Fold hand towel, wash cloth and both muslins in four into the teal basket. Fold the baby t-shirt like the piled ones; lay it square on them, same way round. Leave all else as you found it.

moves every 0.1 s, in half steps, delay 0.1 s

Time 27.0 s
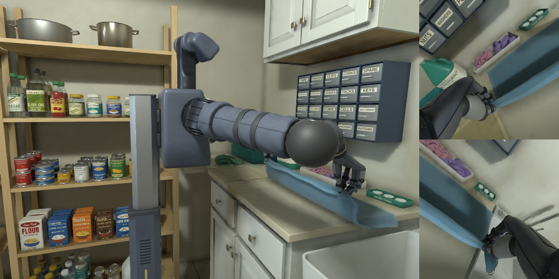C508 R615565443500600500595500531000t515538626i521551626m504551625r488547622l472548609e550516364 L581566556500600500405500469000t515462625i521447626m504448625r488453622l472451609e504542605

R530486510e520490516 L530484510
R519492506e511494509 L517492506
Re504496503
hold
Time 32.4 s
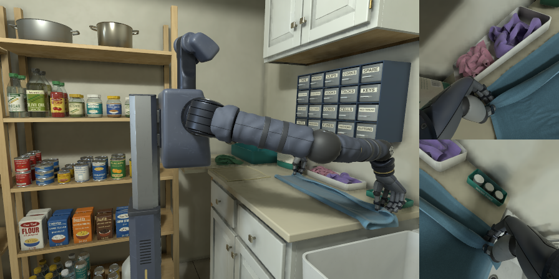C508 R657588457476597492592526530012t515534624i521561626m504561625r487563622l471565610e579526412 L623588569475597492408474470013t515466623i521438626m504438625r487440622l471435610e533540582

Rt500493500i500505499m500506500l501504499 Lt500506500i500496499m500496500r500494500l501495499
Rt500499500 Lt500501500
R500500502i500498500
Ri500499500
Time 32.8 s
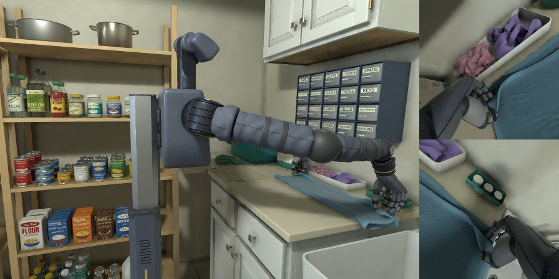C508 R658588457476597492592526530030t515524624i521570625m504569625r487569622l472571609e579525412 L623588569475597492408474470029t515476624i521431625m504431625r487432622l473429609e534539582

Rt500501500r500498500l500498500 L500500502t500498500i500499500m500499500r500502500l500502500
Rt500505499i500499500m500499500r500496500l500495500 Lt501494499i500501500m500501500r500504500l500504500
R504500501502500498500t500509499i500497500 L504498501501498496500t501492499i500502500l500504500
R510498503503500494500 L510498503503500492500i500503500
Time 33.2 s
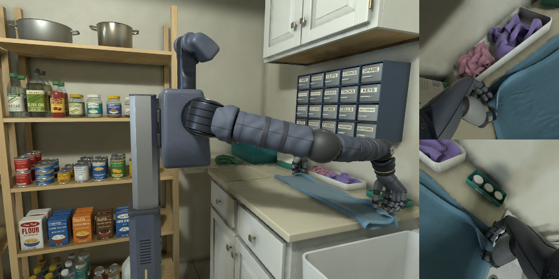C508 R658588457476597492592526530026t515527624i521568625m504569625r487566622l472568609e579526413 L623588569475597492408474470026t515472624i521431625m504431625r487434622l472432609e534539582

R515498504503500490500m500498500r500498500l500498500 L513498504503500490500m500501500r500501500l500502500
R515498506504500487500t500501500i500499500r500497500l500498500e497498490 L515498504504500487500t499500500m500501500r500502500l500502500
R515496506504500485500t500498501m500498500l500498500e499496488 L515498504504500485500t499502500l500502500
R516494502504500485500r500498500l500498500 L515496504504500485500m500501500r500502500l500502500
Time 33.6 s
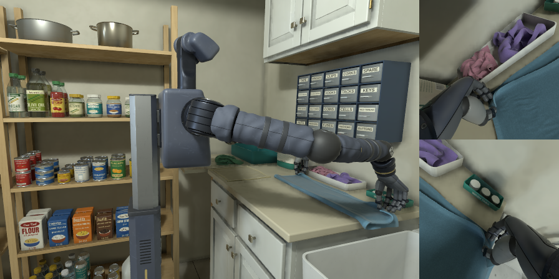C508 R661587458483598495593517531018t515533623i521566625m504567625r487563622l472565609e579526412 L627587570484599495406483469020t515468623i521434625m504433625r487436622l472434609e533540582

R514494502504502485500r500498500l500498500 L513494506504498485500i500499500e493498511
R513492504504500485500t500494500i500503500m500503500r500507500l500507500 L513492506504498485500t500506501i500498500m500498500r500494500l500494500
R511488505504500485500t500494500 L511486505504500485500
R506490503 L506490501
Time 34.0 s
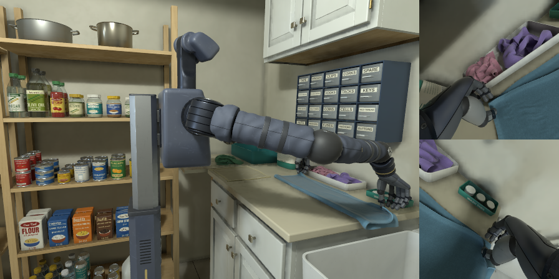C508 R665586459494600498595506531024t515528624i521567625m504567625r487565622l472567609e578526409 L630586571495600498405494468025t515472624i521432625m504432625r487434622l472432609e531540584

R502494500502500498500 L502494500502500498500
hold
R500500500 L500500500
R500500500 L500500500
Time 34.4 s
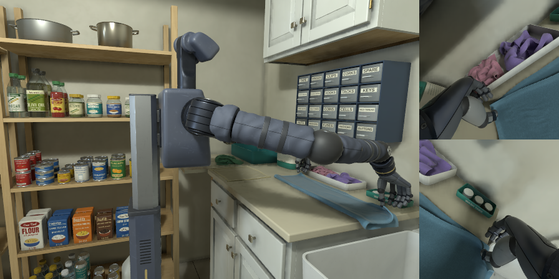C508 R665585459497600499595503531028t515525624i521568625m504569625r487569622l472571609e578526408 L631585571497600499405497468028t515475624i521432625m504431625r487431622l472429609e531540585

hold
R505498493500500498500t500494500i500506500m500506500r500506500l500506500 L496494499500500498500t500507500i500492500m500493500r500492500l500492500
R517498476503500492500 L490484497501500496500t500515500i500484500m500485500r500488500l500484500
R523498461504500485500 L483476496503500494500r500488500
R521498457506500483500 L479472493503500494500i500492500r500491500
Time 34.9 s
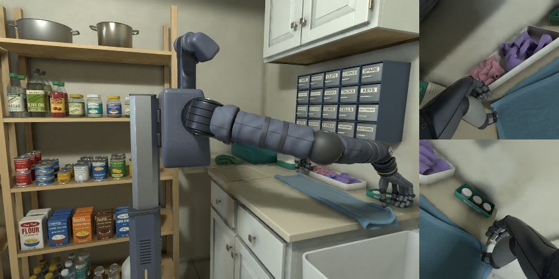C508 R667585457499600500595501531037t515521624i521573625m504573625r487573622l472575609e577526407 L630583571498600500405498468042t515481624i521424625m504424625r487424622l472421609e530540586

R514494468504500485500 L474470489501504494500
R502488482 L472468487500512496500
R489478493 L470468486500520500500
R477464495500500502500 L467466480500524502500
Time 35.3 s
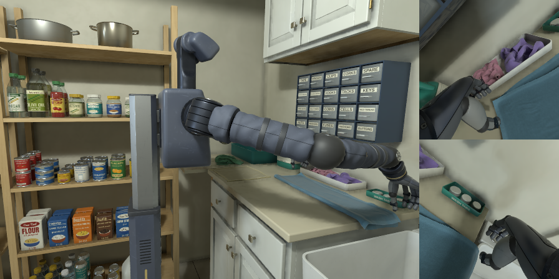C508 R671583451509600503595491531040t515519624i521574625m504575625r487575622l472577609e575527401 L625577569503600501404503472058t515490624i521416625m504416625r487416622l472413609e525541591

R467452492500500504500 L466462470499526504500
R458446489499500504500 L466462466499528504500
R454448490499500504500 L466466466500528502500
R455454492499500504500e483472460 L466472472500526502500
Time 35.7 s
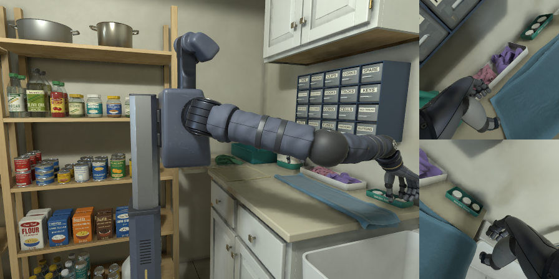C508 R664574449507600502595493531040t515519624i521574625m504575625r487575622l472577609e573523393 L618569563501600500400501491059t515490624i521416625m504416625r487415622l472413609e522538595

R453462494 L471476477498522502500
R453466496500500504500 L473480479498518502500
R451470498 L473480477500516502500
R450470502499498504500 L475480479500516500500
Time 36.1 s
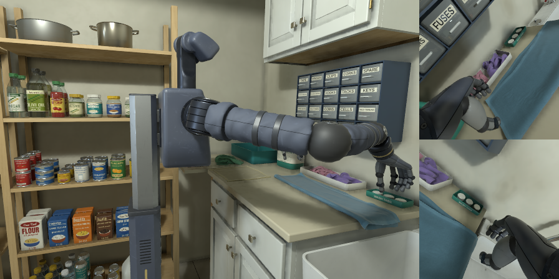C508 R654565448505600502595495531040t515519624i521574625m504575625r487575622l472577609e569518385 L611564558500600500400500508059t515490624i521416625m504416625r487415622l472413609e519537598

R448470506 L475482481500516500500
R445470513 L475484481500516500500
R443474515500500502500 L475484481500516500500
R443478515 L478486483498514500500
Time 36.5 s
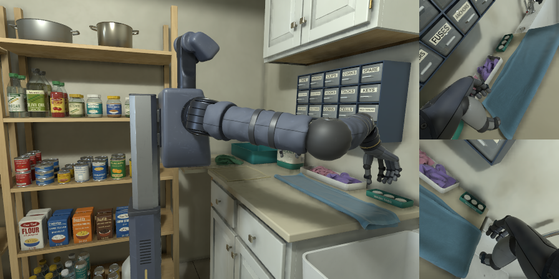C508 R642559449504600501595496532040t515519624i521574625m504575625r487575622l472577609e565516379 L606560553500600500402500520059t515490624i521416625m504416625r487415622l472413609e518536600

R442480517499500504500 L480488484500514500500
R442480519 L482490486500514502500
R442482521e493486489 L484490488500514500500
R442484523500500502500 L486492488500514500500e497492506
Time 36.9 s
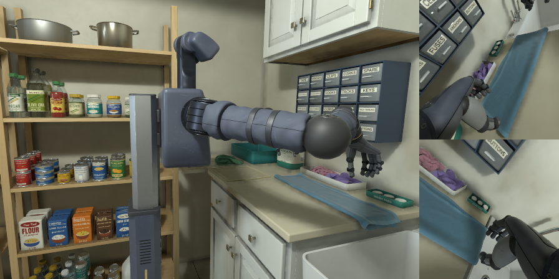C508 R630554452502600500595498531040t515519624i521574625m504575625r487575622l472577609e563515376 L601557549500600500405500530059t515490624i521416625m504416625r487415622l472413609e516535601

R442488523 L487494490500512500500
R446490523 L489496491500512500500
R448494521498500502500 L489498491498512500500
R450494520 L491498495498510500500
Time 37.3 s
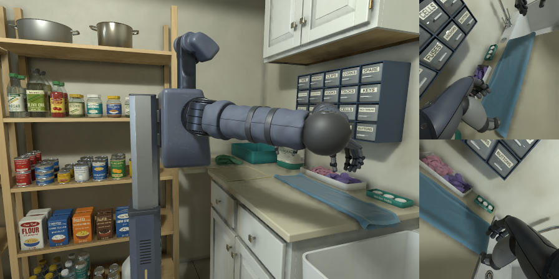C508 R618551457501600501595498531040t515519624i521574625m504575625r487575622l472577609e562513375 L598556547500600500408500540059t515490624i521416625m504416625r487415622l472413609e516534602

R460496517 L494500497500508500500
R479498509500500502500 L498500498
R494500503
hold
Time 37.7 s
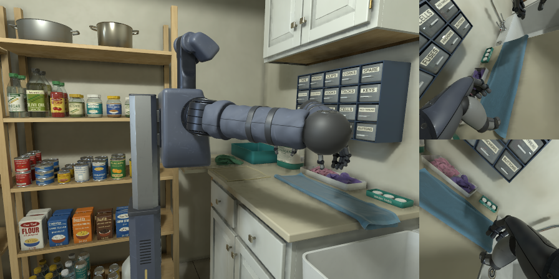C508 R609551461501600500595500531040t515519624i521574625m504575625r487575622l472577609e562512375 L597556546501600500411500545059t515490624i521416625m504416625r487415622l472413609e515534602

hold
hold
hold
B500500497
B500500492
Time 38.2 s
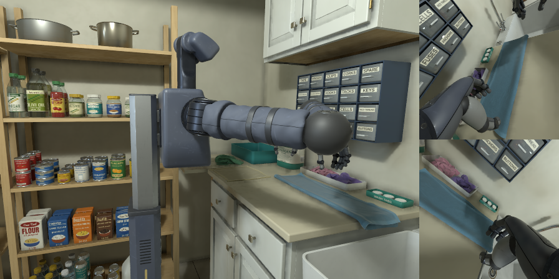C508 R609551461500600500595500531040t515519624i521574625m504575625r487575622l472577609e562512376 L597556546500600500411500545059t515490624i521416625m504416625r487415622l472413609e515534602

B500500485
B500500478
B500500471
R500500496 L500500498 B500500464
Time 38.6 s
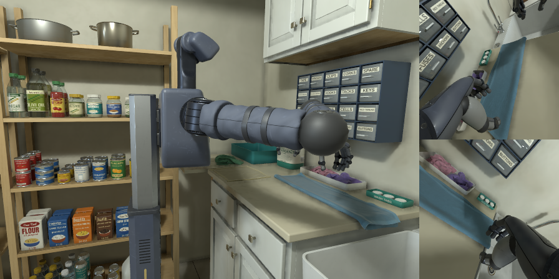C508 R609551455500600500596500527040t515519624i521574625m504575625r487575622l472577609e558512372 L600556541500600500412500548059t515490624i521416625m504416625r487415622l472413609e520534600

B500500458
L500500496 B500500453
B500500448
L500498498 B500500442
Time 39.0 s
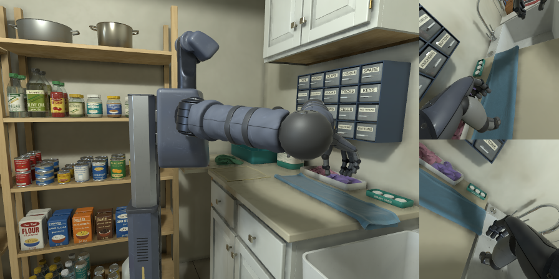C508 R605551438500600500599500515040t515519624i521574625m504575625r487575622l472577609e544512362 L606556524500600500419500559059t515490624i521416625m504416625r487415622l472413609e535534593

B500500437
B500500432
R498500498 B500500429
B500500425
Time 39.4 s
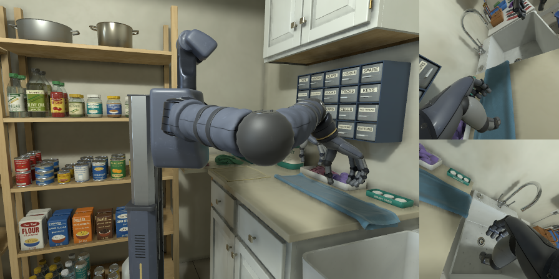C508 R595551413500600500600500497040t515519624i521574625m504575625r487575622l472577609e521512349 L612556498500600500431500573059t515490624i521416625m504416625r487415622l472413609e555534578

B500500422
B500500419
L500500498500502500500 B500500418
B500500416
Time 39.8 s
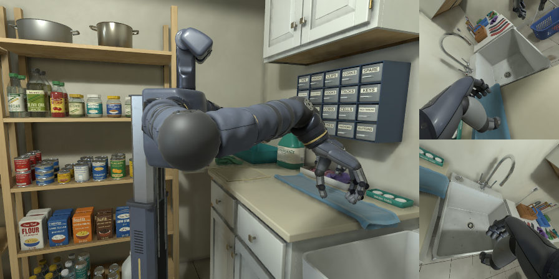C508 R576551386500600500596500474040t515519624i521574625m504575625r487575622l472577609e490512341 L613556464500600500450500587059t515490624i521416625m504416625r487415622l472413609e576534556

B500500415
B500500415
B500500415
B500500415
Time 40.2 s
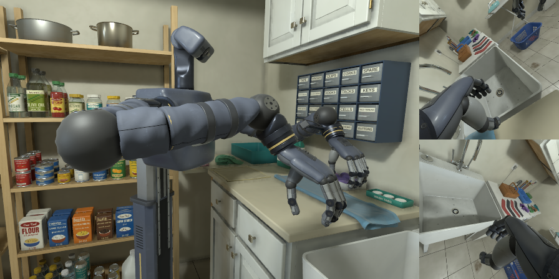C508 R549551361500600500587500450040t515519624i521574625m504575625r487575622l472577609e454512340 L604556427500600500474500597059t515490624i521416625m504416625r487415622l472413609e591534526

B500500417
B500500419
B500500421
B500500424
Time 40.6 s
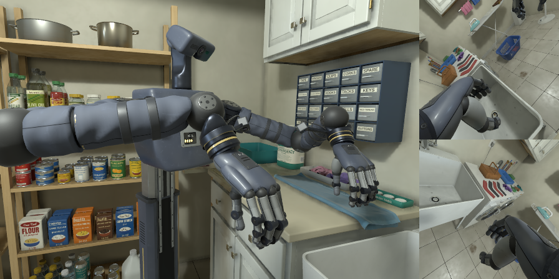C508 R517551345500600500572500430040t515519624i521574625m504575625r487575622l472577609e420512348 L587556395500600500499500600059t515490624i521416625m504416625r487415622l472413609e599534494

B500500428
L500500502 B500500432
B500500436
B500500441
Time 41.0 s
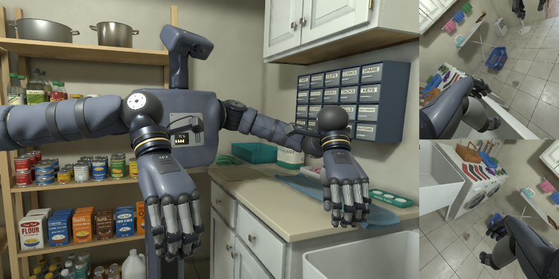C508 R487551338500600500555500416040t515519624i521574625m504575625r487575622l472577609e392512361 L566556371500600500521500598059t515490624i521416625m504416625r487415622l472413609e599534465

L500498502 B500500447
B500500452
R502498500 L502500502500498500500 B500500458
L502500502 B500500464
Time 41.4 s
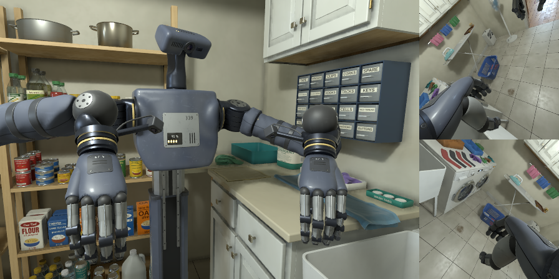C508 R463551337500600500540500408040t515519624i521574625m504575625r487575622l472577609e374512376 L547556357500600500537500593059t515490624i521416625m504416625r487415622l472413609e595534443

R502500500 L502500502 B500500470
B500500476
B500500483
R502500502 L502500502 B500500491
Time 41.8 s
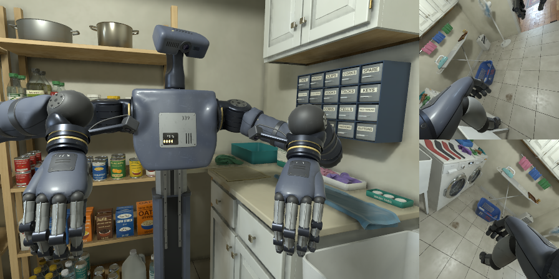C508 R450551338500600500531500405040t515519624i521574625m504575625r487575622l472577609e365512385 L535556350500600500545500589059t515490624i521416625m504416625r487415622l472413609e591534432

hold
hold
R502498500 B498500500
B497500500
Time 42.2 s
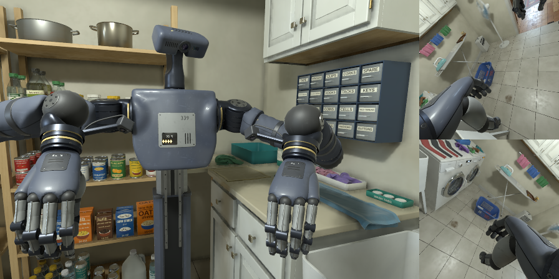C508 R448551338500600500530500404040t515519624i521574625m504575625r487575622l472577609e363512386 L533556349500600500546500589059t515490624i521416625m504416625r487415622l472413609e591534430

B496500500
B496500500
B495500500
B494500500
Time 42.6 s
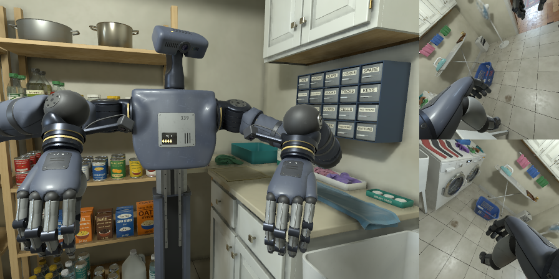C508 R447551340500600500530500404040t515519624i521574625m504575625r487575622l472577609e363512388 L533556351500600500546500589059t515490624i521416625m504416625r487415622l472413609e590534431

B493500500
B492500500
B492500500
B491500500
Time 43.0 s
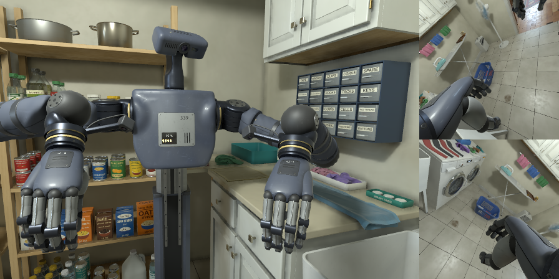C508 R447551342500600500530500404040t515519624i521574625m504575625r487575622l472577609e362512391 L532556353500600500546500589059t515490624i521416625m504416625r487415622l472413609e590534434

B490500500
B490500500
B490500500
B490500500
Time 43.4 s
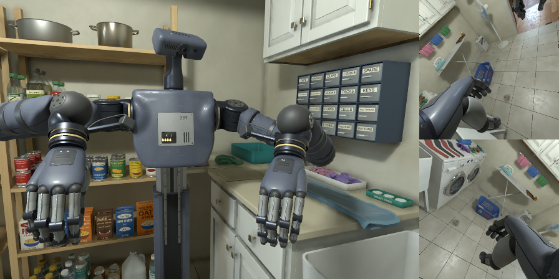C508 R446551346500600500530500404040t515519624i521574625m504575625r487575622l472577609e361512395 L531556357500600500546500589059t515490624i521416625m504416625r487415622l472413609e589534438

B489500500
B489500500
B489500500
B488500504
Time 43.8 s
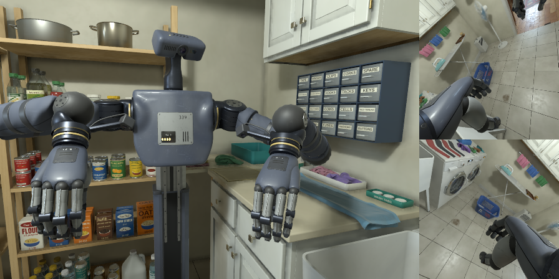C508 R444550351500600500529500404040t515519624i521574625m504575625r487575622l472577609e360512399 L530556361500600500547500588059t515490624i521416625m504416625r487415622l472413609e587534441

B487500506
B486500508
B485500509
B485499511
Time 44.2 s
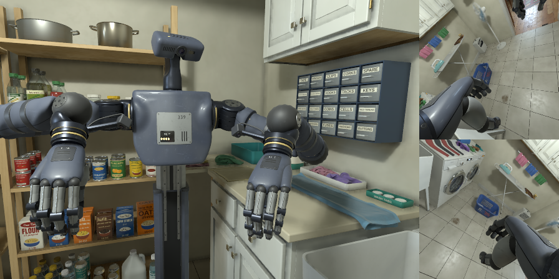C508 R441551354500600500528500404040t515519624i521574625m504575625r487575622l472577609e358512404 L527556363500600500548500588059t515490624i521416625m504416625r487415622l472413609e586534443

B486499514
B487499517
B486499518
B486499519
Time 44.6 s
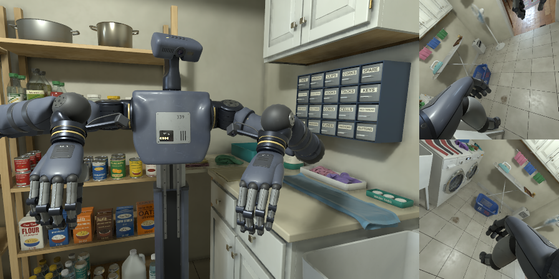C508 R438551358500600500526500404040t515519624i521574625m504575625r487575622l472577609e356512409 L524556366500600500549500587059t515490624i521416625m504416625r487415622l472413609e584534445

R502500502 L502500502 B485499522
B484499525
B484498527
B483498529
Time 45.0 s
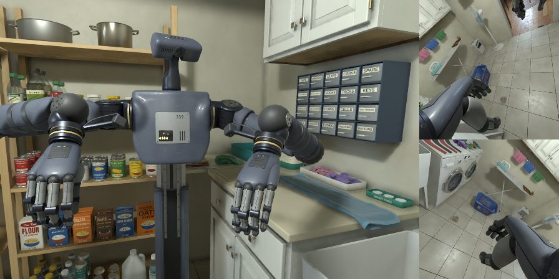C508 R436551359500600500525500403040t515519624i521574625m504575625r487575622l472577609e354512412 L522556366500600500551500586059t515490624i521416625m504416625r487415622l472413609e583534444

hold
B483498530
hold
hold
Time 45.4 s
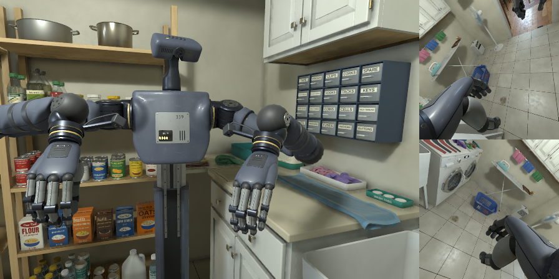C508 R435551360500600500524500403040t515519624i521574625m504575625r487575622l472577609e354512413 L521556367500600500551500586059t515490624i521416625m504416625r487415622l472413609e583534444

B483498532
B482498532
B480498532
B479498533
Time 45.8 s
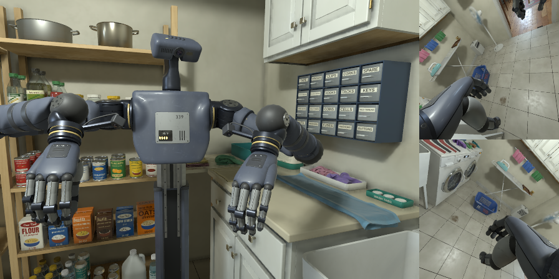C508 R435551360500600500524500403040t515519624i521574625m504575625r487575622l472577609e353512414 L521556366500600500551500586059t515490624i521416625m504416625r487415622l472413609e583534444

B477498534
B476497536
B474497538
L503498510 B471497540
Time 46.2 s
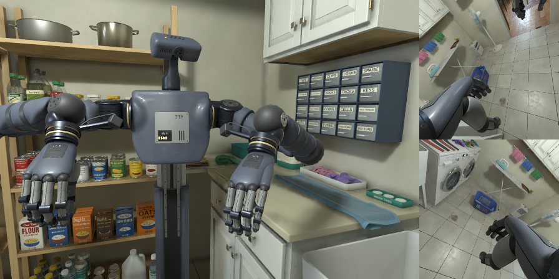C508 R433551361500600500523500403040t515519624i521574625m504575625r487575622l472577609e352512417 L519556366500600500553500585059t515490624i521416625m504416625r487415622l472413609e582534444

B468497542
B466496546
B464496549
B461495553
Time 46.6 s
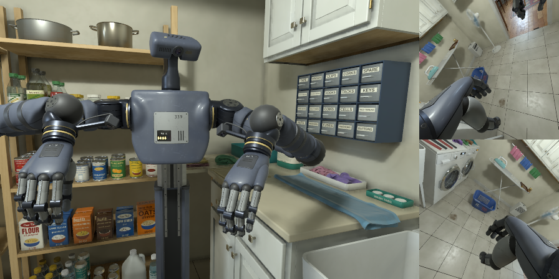C508 R429551363500600500521500402040t515519624i521574625m504575625r487575622l472577609e348512422 L516556366500600500554500584059t515490624i521416625m504416625r487415622l472413609e582534444

B458495557
R501498510 B455494562
L499498510 B451493568
B448493572
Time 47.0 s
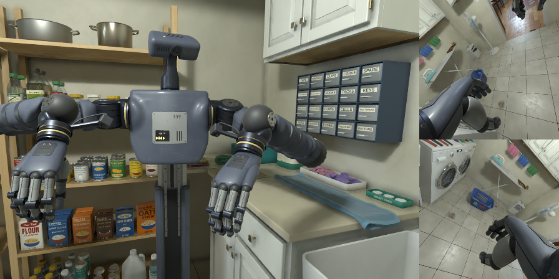C508 R424551365500600500517500401040t515519624i521574625m504575625r487575622l472577609e344512428 L511556366500600500557500582059t515490624i521416625m504416625r487415622l472413609e580534443

R504496514 B446493574
B444492578
L500494518 B443492583
R503492524498498500500 B445493578
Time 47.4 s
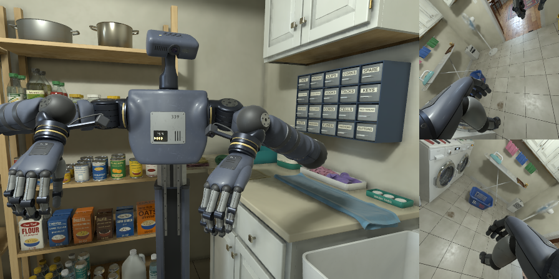C508 R422552368500600501516501401040t515519624i521574625m504575625r487575622l472577609e341511434 L509557367500600501557499582059t515490624i521416625m504416625r487415622l472413609e580533447

B450495573
R519490554 L457472560490516499500 B456497569
R533492572498482500500 L434464573486524500500 B461499565
R545492583498474500500 L425462576486530500500 B465501561
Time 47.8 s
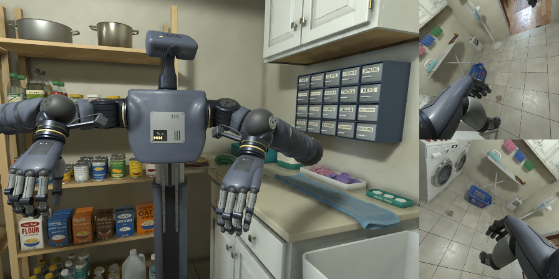C508 R419551371500600501512501401040t515519624i521574625m504575625r487575622l472577609e338511442 L515559374500600504549496587059t515490624i521416625m504416625r487415622l472413609e580533461

R549494583498472500500 L429466573486530500500 B470502559
R548498575498472500500 L433470565486528500500 B474503559
R544500559 L444476551490526499500 B477504557
R532504534 B479505556
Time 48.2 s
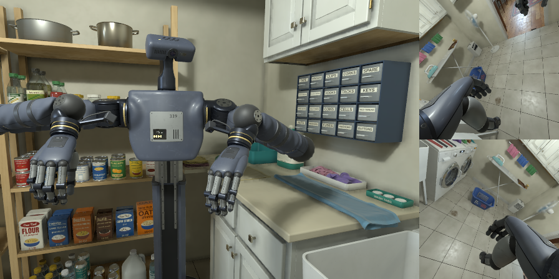C508 R421550385500600500519500402040t515519624i521574625m504575625r487575622l472577609e337511447 L508555388500600500554500584059t515490624i521416625m504416625r487415622l472413609e578533468

R519506508 L475494507496512500500 B482505557
R505508477502500500500 L496506482500502502500 B484505557
R494510448504510500500 L523518455506492501500 B485506556
R490512435504512501500 L535526441508488501500
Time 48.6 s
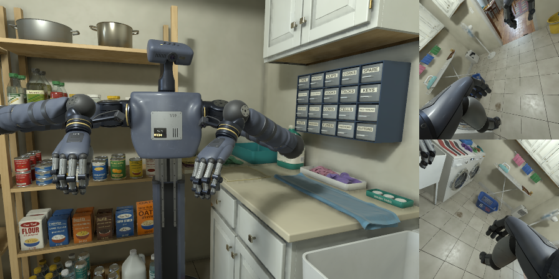C508 R423549395500600498526498404040t515519624i521574625m504575625r487575622l472577609e339512446 L502552398501600495560503580059t515490624i521416625m504416625r487415622l472413609e575534468

R493514440 L535526441508488503500
R497516462 L521524459506492501500 B493506551
B494506555
L501496510 B494506563
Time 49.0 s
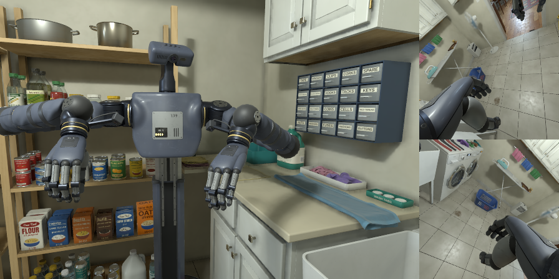C508 R424551387500600501523501403040t515519624i521574625m504575625r487575622l472577609e343513442 L510556392500600501553500585059t515490624i521416625m504416625r487415622l472413609e573534469

B494506573
R499492522 L503494524 B493507585
B491507599
R500496518 B488507614
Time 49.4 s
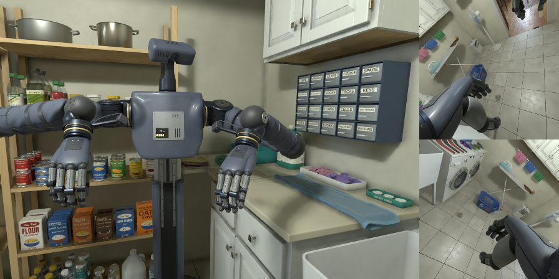C508 R431551383500600501528501404040t515519624i521574625m504575625r487575622l472577609e346512438 L516556392500600501549499587059t515490624i521416625m504416625r487415622l472413609e578534475

L500498514 B484507629
R503498508 L503498510 B480508644
L505500505 B474509660
R506500501 B469510674
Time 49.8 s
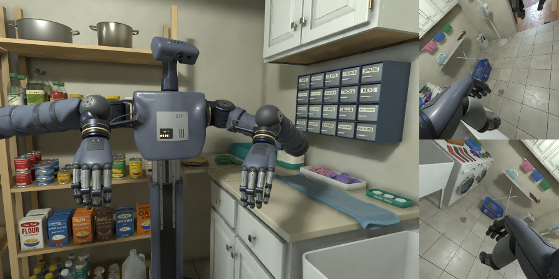C508 R446551378500600500537500407040t515519624i521574625m504575625r487575622l472577609e356512422 L531555396500600500539500592059t515490624i521416625m504416625r487415622l472413609e584534485

B463512688
R508504497 L506504497 B458513699
R504504498 L504504498 B499500491
hold
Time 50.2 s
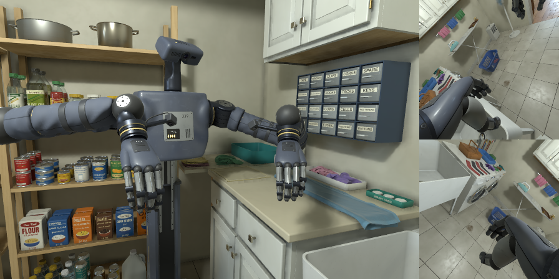C508 R476551375500600500555500416040t515519624i521574625m504575625r487575622l472577609e380512400 L555555409500600500521500598059t515490624i521416625m504416625r487415622l472413609e590534506

R490488519 L494494517
R456506473
R481530448 L481516448
hold
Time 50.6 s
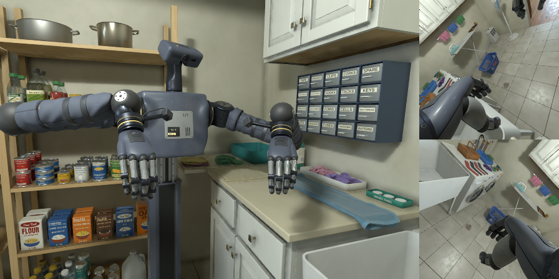C508 R463548380500600498549498413040t515519624i521574625m504575625r487575622l472577609e370513407 L545553408501600498528502596059t515490624i521416625m504416625r487415622l472413609e586534493

R533494510 L533508510
hold
hold
R486492516
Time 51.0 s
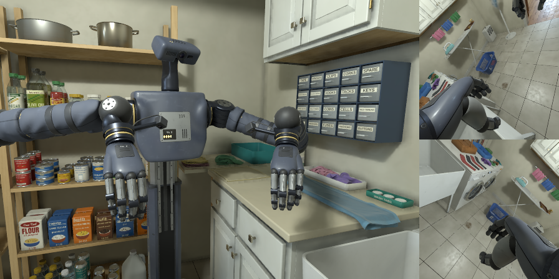C508 R464552372499600501547501412040t515519624i521574625m504575625r487575622l472577609e371513406 L547557398500600501529499596059t515490624i521416625m504416625r487415622l472413609e588534492

R481504492 L481496492 B500500500
hold
L512516480
R514500500
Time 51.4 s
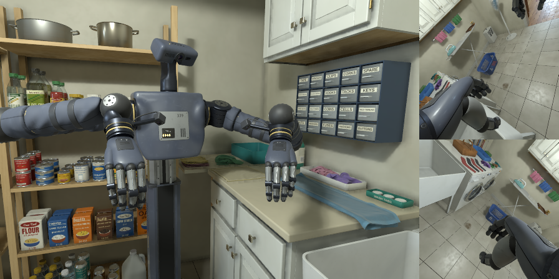C508 R461550375500600500547500412040t515519624i521574625m504575625r487575622l472577609e372513406 L544555401501600500530500596059t515490624i521416625m504416625r487415622l472413609e587534491

hold
R491492511 L493490511
B500500497
B500500494
